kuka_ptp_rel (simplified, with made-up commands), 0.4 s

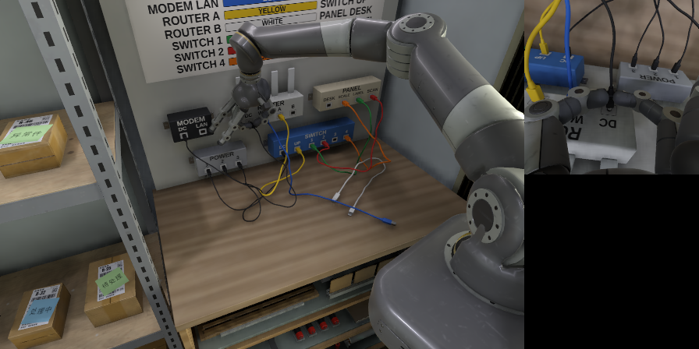R joints 35 72 75 69 -106 91 -76, 798 -45 223, 20 -9 -98, 16 99 -6, 5, tips 0 -16 157, 30 118 163, 0 12 160, -30 126 155. Torso joints 883. Base. Camera 2 438 711, 68 -44 -59, -56 -82 -4

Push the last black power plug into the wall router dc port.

PTP_REL {A1 2.73, A2 -0.28, A3 0.87, A4 5.58, A5 -2.94, A6 -5.93, A7 6.66}
GRIP(0.0)
